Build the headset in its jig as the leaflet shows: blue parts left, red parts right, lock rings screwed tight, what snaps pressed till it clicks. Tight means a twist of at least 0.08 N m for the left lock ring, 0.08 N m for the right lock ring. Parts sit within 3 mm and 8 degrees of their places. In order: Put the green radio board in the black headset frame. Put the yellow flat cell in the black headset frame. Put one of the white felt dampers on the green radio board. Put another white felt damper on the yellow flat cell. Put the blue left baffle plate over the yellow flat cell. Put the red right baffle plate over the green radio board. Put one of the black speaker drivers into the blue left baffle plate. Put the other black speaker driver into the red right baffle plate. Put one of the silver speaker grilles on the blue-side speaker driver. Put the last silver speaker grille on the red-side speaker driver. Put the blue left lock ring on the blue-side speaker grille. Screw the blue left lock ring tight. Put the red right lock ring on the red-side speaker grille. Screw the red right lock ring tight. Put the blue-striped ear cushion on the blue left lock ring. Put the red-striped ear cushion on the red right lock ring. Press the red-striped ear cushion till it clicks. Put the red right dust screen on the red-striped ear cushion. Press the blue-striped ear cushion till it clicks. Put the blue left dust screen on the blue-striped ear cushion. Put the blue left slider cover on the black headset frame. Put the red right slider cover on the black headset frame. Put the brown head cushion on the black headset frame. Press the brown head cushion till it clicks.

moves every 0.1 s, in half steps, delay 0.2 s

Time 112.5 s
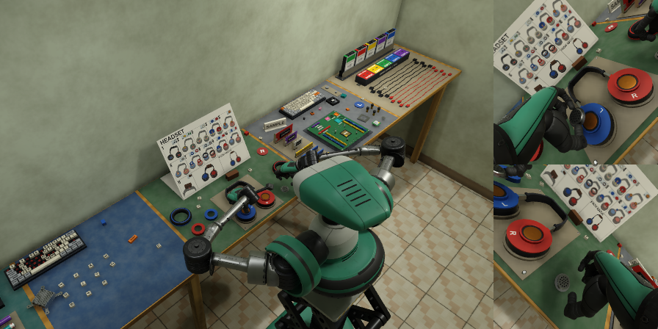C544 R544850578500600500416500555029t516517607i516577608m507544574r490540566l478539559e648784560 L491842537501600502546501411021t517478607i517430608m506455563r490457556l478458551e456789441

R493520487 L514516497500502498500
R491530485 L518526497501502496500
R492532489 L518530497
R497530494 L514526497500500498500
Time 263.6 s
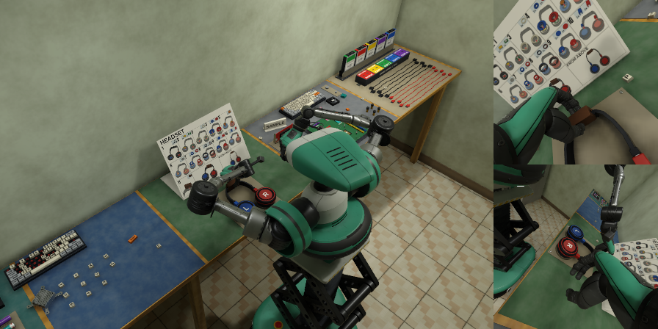C544 R547820591501600500424501435026t515526624i524568626m506567626r490540566l479539560e645784596 L480846576497600505565506424021t515472624i523435625m506436625r490459560l479460554e457769486

L500510500
L500508500
L500504500
hold
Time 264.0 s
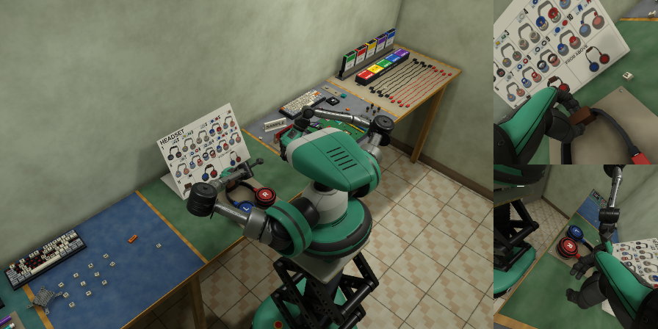C544 R547820591501600500424501435026t515526624i524568626m506567626r490540566l479539560e645784597 L480849576497600505565506424021t515472624i523435625m506436625r490459560l479460554e457770486

hold
Lt500497500i500501500m500501500
L500500498t500501500i500500501m500501500
Li500499500m500499500
Lt500502500i500498500m500498500
L500500500t500502500i500497500m500497500
L500498500t500503500i500497500m500497500
L500488500t500504500i500496500m500495500r500500502l500500502
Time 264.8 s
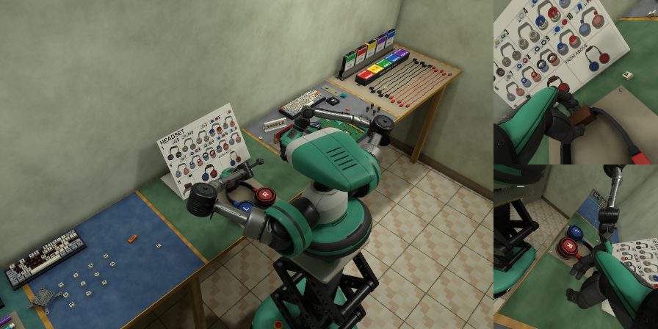C544 R547820591501600500424501435026t515526624i524568626m506567626r490540566l479539560e645785597 L480849576497600505565506424025t515474625i523433625m506434626r490459560l479460554e457770486

L500478500498500500500
L500472500l500500503e504480497
L500472500r500500502
L500482500
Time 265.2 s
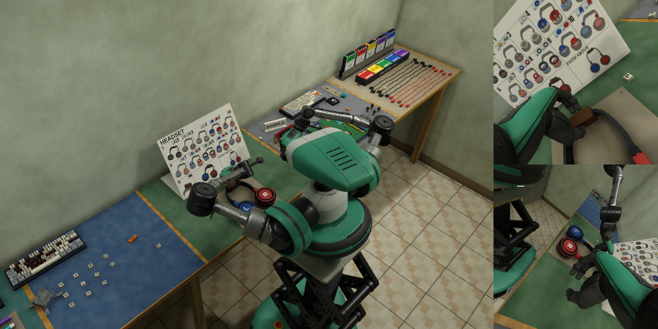C544 R547820591501600500424501435026t515526624i524568626m506567626r490540566l479539560e645785597 L480845576497600504565505424033t515477625i523429626m506429626r490459562l479460556e457768485

L500492500r500500502l500500501
Lr500500502
Ll500501501
Lt500496500i500503500m500503500r500500502l500501502
Lt500491500i500509500m500509500
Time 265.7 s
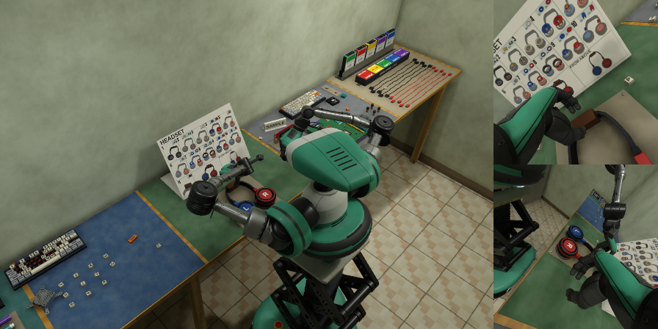C544 R547820591501600500424501435026t515526624i524568626m506567626r490540566l479539560e645785597 L480843576497600504565505424034t515478625i523429626m506429626r490459565l478460558e458767485

L500502502t500488500i500512500m500512500
Lt500495499i500503499m500503499r500500499l501500499
Lt500499500i500502500m500502500r499500500l501500500
L502500500t500497500i500503500m500503500
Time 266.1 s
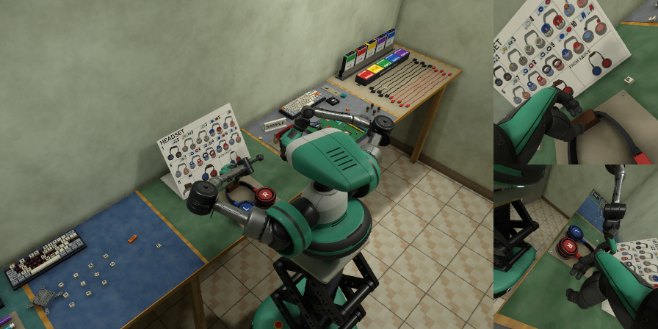C544 R547820591501600500424501435026t515526624i524568626m506567626r490540566l479539560e645785597 L480843576497600504565505424014t515468624i523439625m506439625r490459566l478461560e458767485

Lt500496499i500503499m500504499r500500499l500500499
Lt500499500i500502500m500502500r500500501l500501500
Lt500499500i500501500m500501500r501500500l500501500
L500502498t500496499i500502500m500502500r500500499l500500499
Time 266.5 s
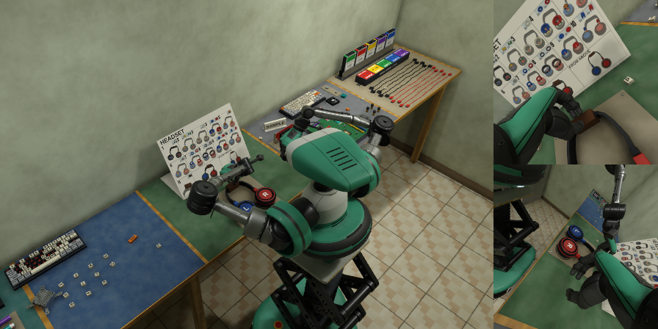C544 R547820591501600500424501435026t515526624i524568626m506567626r490540566l479539560e645785597 L480843577497600504565505424010t515466624i523441625m506441625r490460566l479461559e458767485

Lt500499500i500501500m500501500r499500500l500499500
L500504500t500496499i500502499m500502499r500500499l500499499
L500506500t500501501i500499500m500499500r500500501l500500501
hold
Lt500502501i500499501m500499501
